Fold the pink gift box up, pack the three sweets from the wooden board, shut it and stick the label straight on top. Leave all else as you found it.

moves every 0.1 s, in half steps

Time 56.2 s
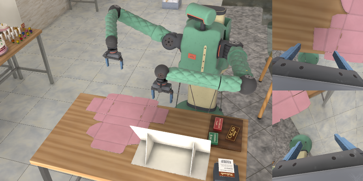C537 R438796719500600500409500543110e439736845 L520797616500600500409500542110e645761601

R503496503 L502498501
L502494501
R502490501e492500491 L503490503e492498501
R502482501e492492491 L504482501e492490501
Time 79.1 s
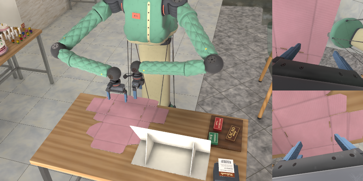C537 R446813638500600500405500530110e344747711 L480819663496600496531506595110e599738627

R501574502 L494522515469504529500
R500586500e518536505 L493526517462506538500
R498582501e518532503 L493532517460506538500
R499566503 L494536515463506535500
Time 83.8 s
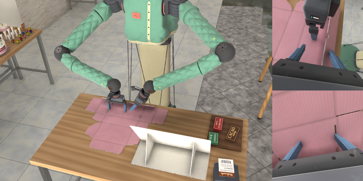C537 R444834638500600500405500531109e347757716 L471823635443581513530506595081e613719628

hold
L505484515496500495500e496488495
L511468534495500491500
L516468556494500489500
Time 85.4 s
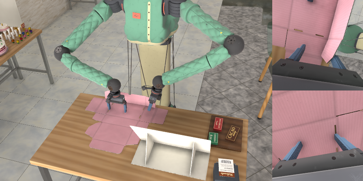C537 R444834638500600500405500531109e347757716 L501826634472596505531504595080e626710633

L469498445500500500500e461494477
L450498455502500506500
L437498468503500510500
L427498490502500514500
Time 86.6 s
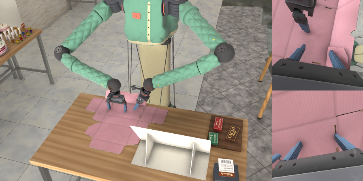C537 R444834638500600500405500531109e347757716 L477828640455588511531504595080e613720628

L508492441498500492500
L525488429495498485500
L543486438496494480500e495460491
L542486448505468475500
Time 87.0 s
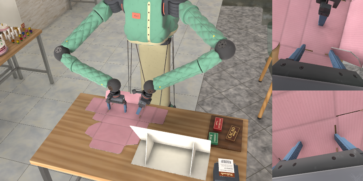C537 R444834638500600500405500531109e347757716 L483825626464593508527502596080e613713626

L527490462515440474500
L517494467517424474500
L513496464517420475500e473504490
L513498462514420479500e478502490
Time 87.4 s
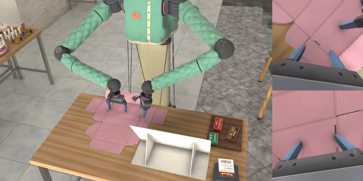C537 R444834638500600500405500531109e347757716 L487824618479598504471490595080e611712625

L514500460513418481500e474508492
L512504458511420484500e477512493
L508506455510418486500e477514493
L507510456508418487500e475520494
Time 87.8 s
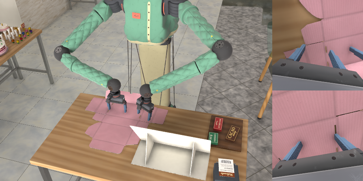C537 R444834638500600500405500531109e347757716 L490826608488599503421489561080e608713624

L505516456506422487500e470524493
L499530471503446491500e468528494
L492542490501472496500e467532494
L490534501499490498500
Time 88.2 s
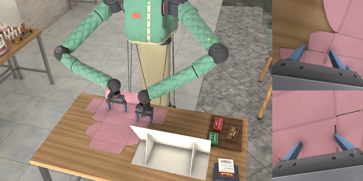C537 R444834638500600500405500531109e347757716 L489833603493600502405493531080e603718623

L490516503
L487504506
L484504507
hold
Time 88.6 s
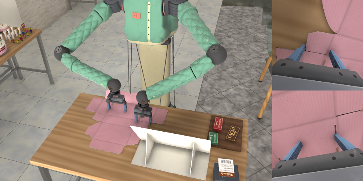C537 R444834638500600500405500531109e347757716 L488834604495600502405494530081e600719623

L491502505
L493502504
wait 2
L493500504501502504500
L493496504501504504500
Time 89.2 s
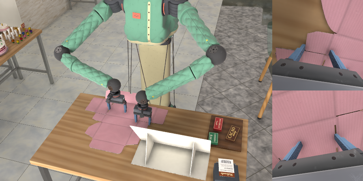C537 R444834638500600500405500531109e347757716 L487834604496600502405495530081e599719622

L491490505
L491484505
L491476505
L489470506
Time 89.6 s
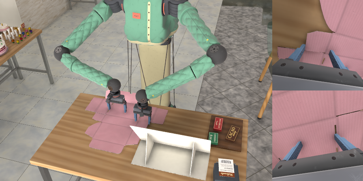C537 R443834638500600500405500531109e346757716 L487832604495600502405495531081e600718622

L485468507
L482468508
L480468509e487490494
L476470510e487490494
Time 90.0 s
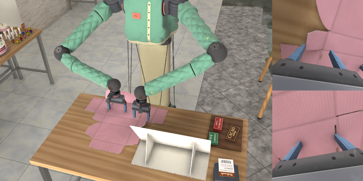C537 R443834638500600500405500531109e346757716 L485825605495600502405495531081e600715622

L476474510e488496496
L478480509502502506500e491498497
L485486501504502507500e500502500
L496492493508502512500
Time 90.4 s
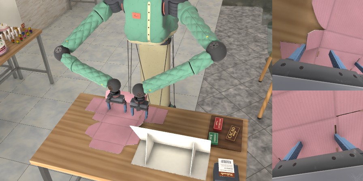C537 R443834638500600500405500531109e346757716 L482821605494600504405493531080e599713621

L513500483519502521500
L531512479531504530500
L533524479533506531500
L521534487530508528500
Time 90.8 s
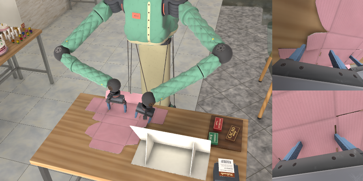C537 R443834638500600500405500531110e346757716 L487824601477595522409471530080e609720626

L499528496528508520500
L485516505524506515500
L482502508518506511500
L486492509515506506500
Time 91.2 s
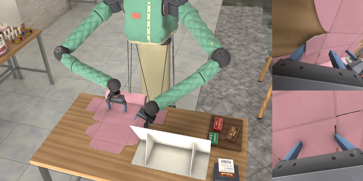C537 R443834638500600500405500531110e346757716 L485828601467585541416454528080e609729628

L490478508512508498500
L490470509510506492490e465492484
L485464511507504489500e460482480
L477464514504504486482
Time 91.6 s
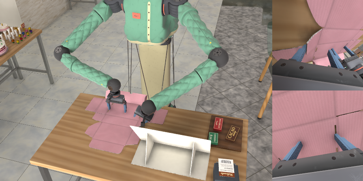C537 R443834638500600500405500531110e346757716 L483822603474584548414457528060e604727626

L466472518496500487500
L455480517488496489488
L446490516484496489500
L441500513481496487500e431484476
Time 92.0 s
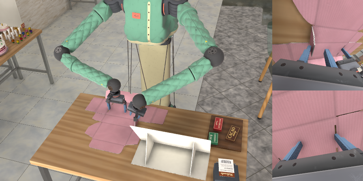C537 R443834638500600500405500531110e346757716 L473819606481590540410468530044e596722622

L438520516483496487500
L437538519485498486500
L447554519487498485500
L465556514490498489500
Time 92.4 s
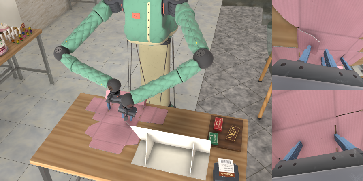C537 R443834638500600500405500531110e347757716 L462828609490595530407480531044e581722618

L484536507494500494500e457514497
hold
hold
hold
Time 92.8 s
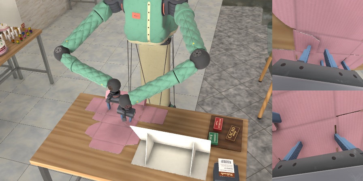C537 R443834638500600500405500531110e347757716 L460831609492596528407483531045e576723618

L510472499504500499500
L523440494503500497500
L542420486490498501500
L554422486474496504526e566440502
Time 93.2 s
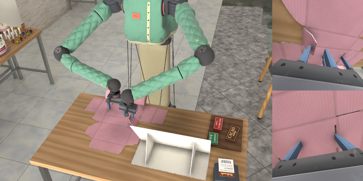C537 R443834638500600500405500531110e347757716 L466819607492597523406485531044e582717617

L557454500465496501500e558448504
L551490521463498497540e537468505
L559512546456498495540e536480507
L565514565449498498524e539490510
